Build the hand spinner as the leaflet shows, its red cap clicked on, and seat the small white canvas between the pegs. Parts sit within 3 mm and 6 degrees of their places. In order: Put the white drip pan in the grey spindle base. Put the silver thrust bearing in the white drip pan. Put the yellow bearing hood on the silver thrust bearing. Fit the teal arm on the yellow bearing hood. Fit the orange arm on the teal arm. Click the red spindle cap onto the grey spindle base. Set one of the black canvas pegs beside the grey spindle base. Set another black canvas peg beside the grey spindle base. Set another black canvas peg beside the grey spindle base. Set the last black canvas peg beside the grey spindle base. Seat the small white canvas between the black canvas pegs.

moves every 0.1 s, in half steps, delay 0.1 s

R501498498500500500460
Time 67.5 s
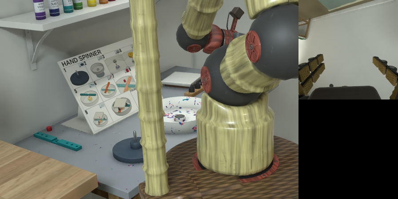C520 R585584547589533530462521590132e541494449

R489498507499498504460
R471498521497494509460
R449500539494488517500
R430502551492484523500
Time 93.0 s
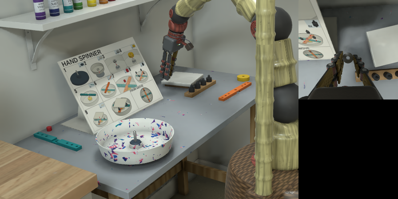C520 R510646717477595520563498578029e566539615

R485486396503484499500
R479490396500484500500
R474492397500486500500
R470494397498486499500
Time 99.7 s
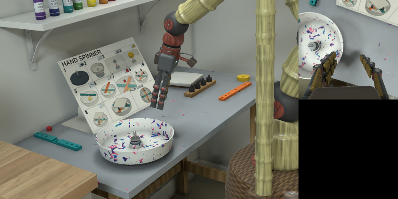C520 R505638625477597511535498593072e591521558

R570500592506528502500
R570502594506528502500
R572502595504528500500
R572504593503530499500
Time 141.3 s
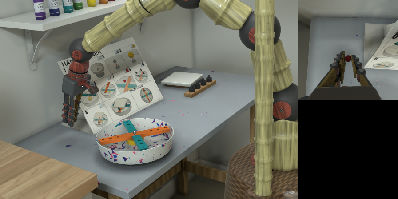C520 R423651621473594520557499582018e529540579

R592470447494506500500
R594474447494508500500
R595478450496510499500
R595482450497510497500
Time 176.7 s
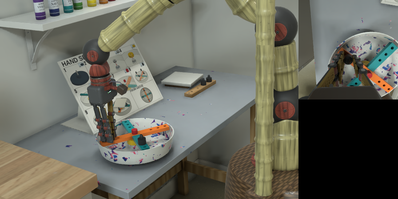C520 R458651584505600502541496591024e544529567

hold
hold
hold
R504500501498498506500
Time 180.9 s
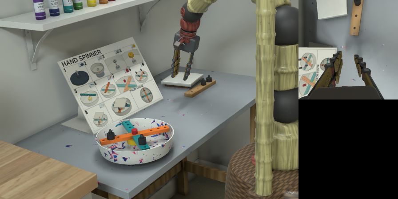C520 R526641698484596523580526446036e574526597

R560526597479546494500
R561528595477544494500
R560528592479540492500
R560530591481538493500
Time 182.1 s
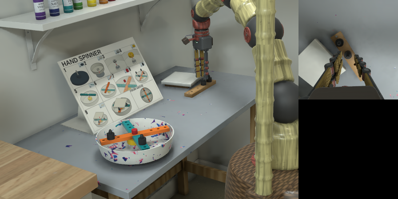C520 R550656737500600500539500408036e572554641

hold
hold
hold
R500502500
hold
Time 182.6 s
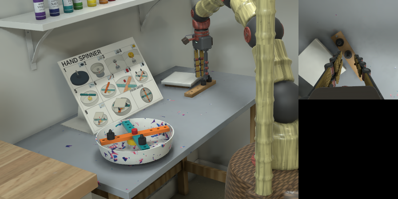C520 R549656737500600500539500408036e572554641

hold
hold
R504520500
R506538502
R506544502
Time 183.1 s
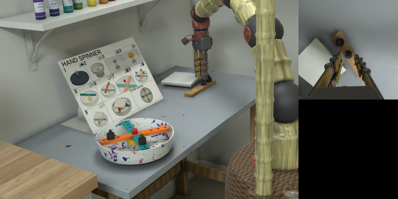C520 R549658737500600500539500408036e572556642

R506532502
R504518500
R503508499
R503504499500500500464
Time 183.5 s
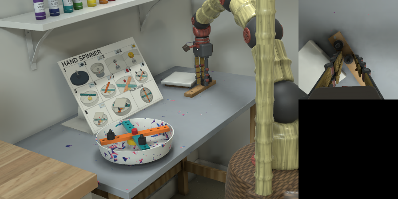C520 R550664738500600500539500408036e572557643

hold
hold
hold
hold
hold
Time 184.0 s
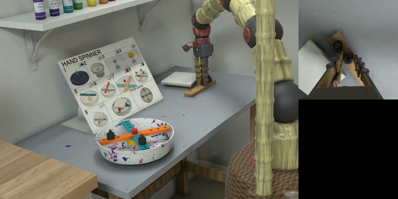C520 R550664738500600500539500408025e572557643

hold
hold
hold
hold
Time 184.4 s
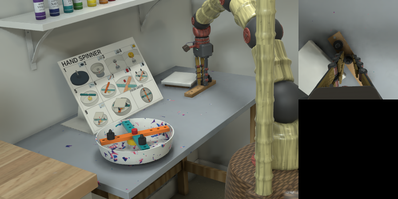C520 R550664738500600500539500408024e572557643

hold
hold
R503488499
R501474498
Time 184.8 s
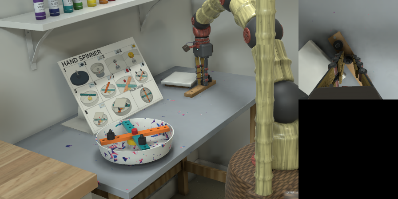C520 R550663738500600500539500408024e572557643

R500462494
R495466483502500501500
R488466464506502502500
R478468439509504505500
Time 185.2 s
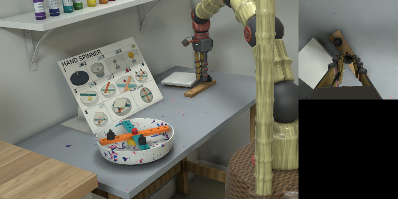C520 R549657735500600502539502408024e572553640

R470468419514504507500
R466470408517506511500
R463472403519506513500
R465476404520506514500
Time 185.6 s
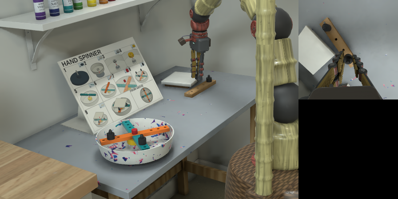C520 R541649715493598516534517408024e574534615

R463478403518506515500
R464478401513506516500
R464478401506506513500
R464482401498506510500
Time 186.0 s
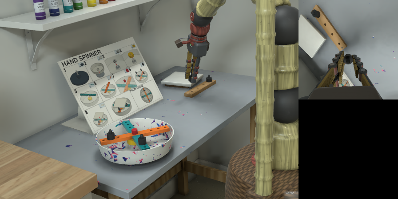C520 R534645696485595527528531409024e576526597

R464484401493508508500
R465486399492508505500
R463486399492506505500
R463488399491506507500
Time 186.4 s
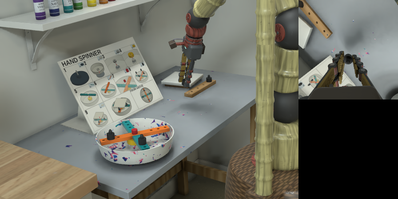C520 R525641672482595526520529407024e580520576

R463490399489506507500
R463492399489506507500
R463492399489506507500
R463494399490506505500
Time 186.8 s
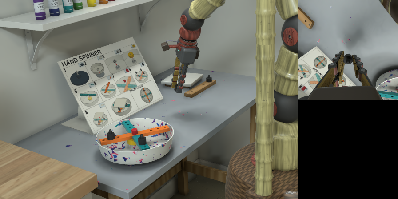C520 R516639650479595521514525404024e586519565

R461496398485506501500
R461498398482506496500
R462500396480506490500
R464500397480506486500
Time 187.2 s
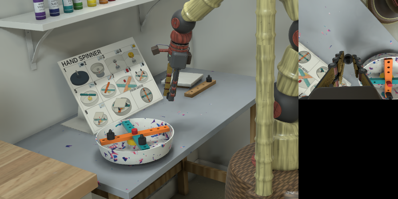C520 R508639628483598513510515402024e588518560

R464504397479506482500
R463508399483506483500
R464516401487506484500
R467522411490506488500
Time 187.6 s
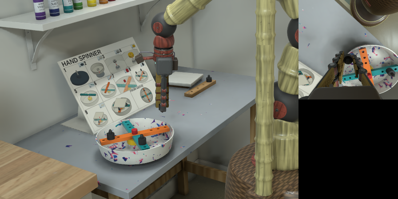C520 R502640608495600504506504400024e585518562

R476530438
R488532464495502496500
R495520485496500499500
Re495510502
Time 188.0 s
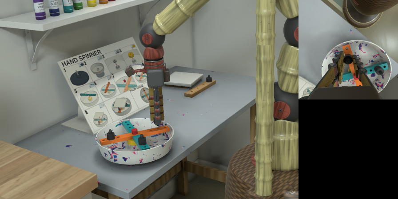C520 R497646597500600500504500400024e578519564

R502500501
hold
hold
R504506500
R507512498
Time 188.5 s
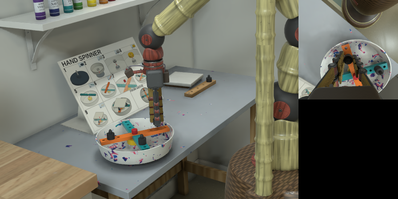C520 R497646597500600500504500400024e578519564

R507514498499492502500
R504512500500482504500
R504510501500458506500
R506508502500434506500
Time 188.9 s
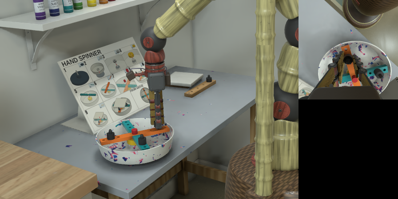C520 R498649596498600500514500401024e578519563

R504508501502412505500
R504506500506398502500
R503506499506392502500
R503506499506390500500
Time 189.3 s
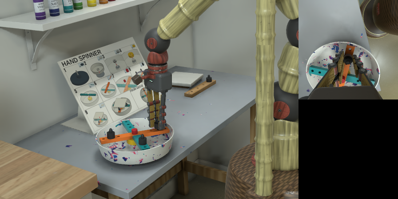C520 R498650597495600499566502425024e579520563

R504506500506388500500
R504506500506388500500
R504506500506390500500
R504506500506390500500
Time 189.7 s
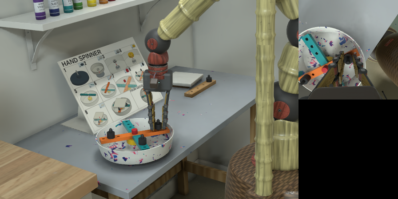C520 R498650596495600499600505497024e579520563

R504508500506388500500
R504508501506388500500
R504508501506390500500
R504508500507390498500
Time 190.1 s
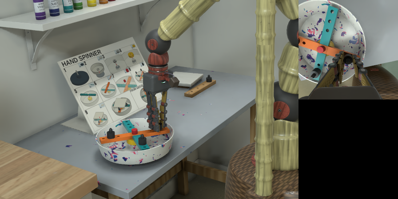C520 R498651597494600499562505578024e579520563

R504508500507388498500
R504508500506388500500
R504508500506390500500
R504508500506390500500
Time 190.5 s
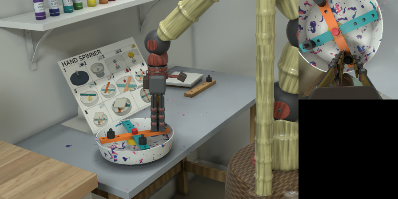C520 R498651596495600498485501599024e579520564

R504508500506388500500
R504508501506396500500
R504506501504434500500
Re498508499
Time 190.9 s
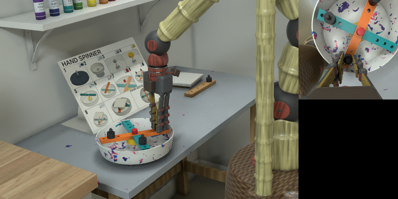C520 R498651597495600498421497561024e578520564

hold
hold
R504506500498546499500
R504506500494592498500
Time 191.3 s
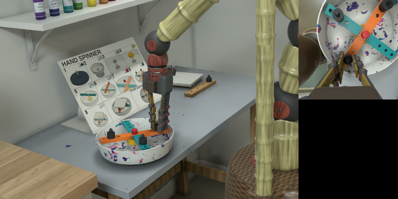C520 R498651597495600498420497560024e578521564

R504506500494612498500
R506506500494616500500
R506506500494616500500
R504506500492616497500
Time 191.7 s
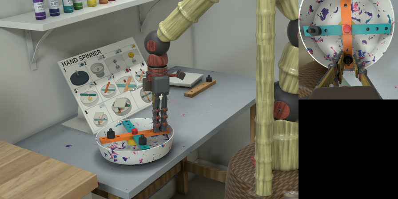C520 R498651597494600499489501599024e579520564

R504506500492616497500
R504506500494608498500
R504506500496568499500
R504506500498526499500
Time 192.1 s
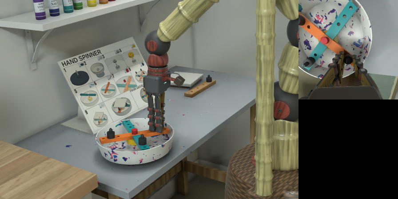C520 R498652596495600498556504583024e578520564

hold
hold
R503500499502502494500
R503496499503502491512
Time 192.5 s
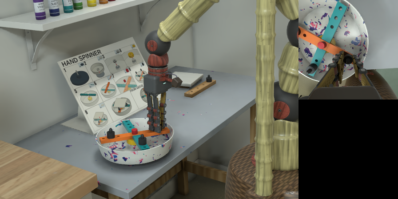C520 R498651596495600498565504576024e578520564

R502498501
hold
hold
hold
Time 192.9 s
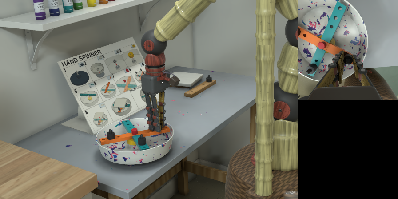C520 R498651596499600500565501576024e577520564

hold
hold
hold
hold
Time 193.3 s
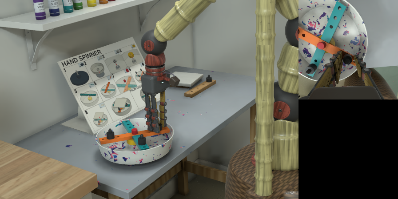C520 R498651596499600500565501576036e577520564

hold
hold
hold
R503500497
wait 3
R504498501
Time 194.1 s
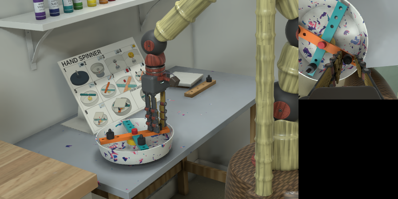C520 R498651596499600500565501576036e577520564

R504474501
R504450501
R506444507
R509454516
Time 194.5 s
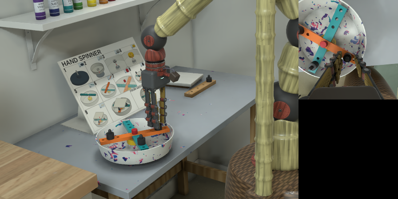C520 R498645596499600500565501576036e580519563

R514466531
R521476546503498503500
R530484569505496508500
R538486589507496511500
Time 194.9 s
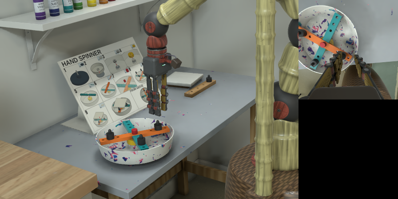C520 R501637604497600501565502576036e586518561

R542490601510496512500
R543492603516494514500
R544496606520494516500
R544496606522494515500
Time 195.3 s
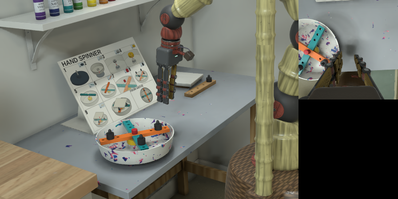C520 R509635625486599508561503579036e589518559

R544500606520494510500
R544502606518494504500
R546504607515494499500
R547504605513494494500
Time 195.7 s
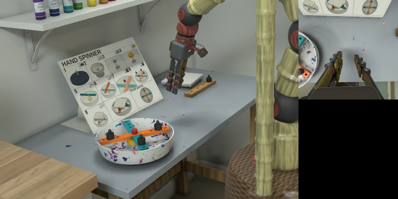C520 R518635648478596519558497582036e587519563

R545506604511492493500
R544510606511492493500
R544512606511494493500
R545512604509494493500
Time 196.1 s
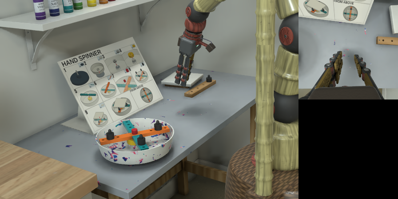C520 R527636670481595524552489585036e582520575

R545512604509494493500
R545516604508494495500
R543518603507494494500
R543520603505494493500
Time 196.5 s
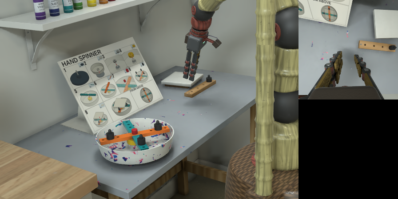C520 R534638690483595527548484586036e580523586

R543520601498492489500
R543522601490492486500
R543526601484494486500
R544528600481494487500
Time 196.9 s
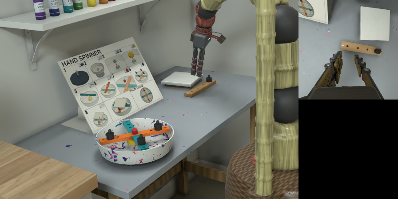C520 R543642712489597523542483589036e577530606

R542528599481494489500
R543530597481496489500
R539536589484496492500
R535540579489496494500
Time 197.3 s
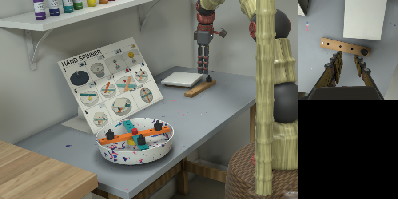C520 R553648736498600505536496593036e575550637

R527538559493498495500
R518530539496498499500
R508516518
R502506505
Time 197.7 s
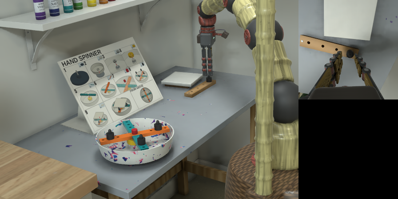C520 R558655747500600499534501594036e576561648

hold
hold
R500522500
R499540502
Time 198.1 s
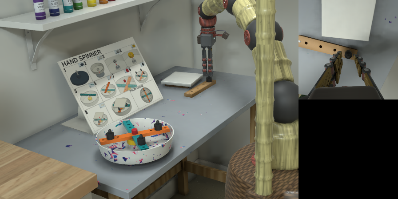C520 R557656747500600500534500594036e575562648

R499546502
R499534502
R501516498
R503506499
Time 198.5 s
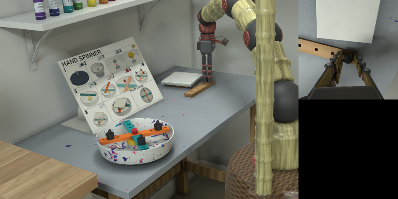C520 R557664748500600500534500594036e575565649

hold
R502502501500500500464
hold
hold
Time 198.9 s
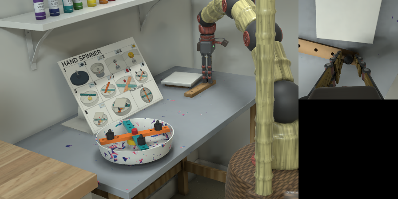C520 R557664748500600500534500594036e575565649

hold
hold
hold
hold
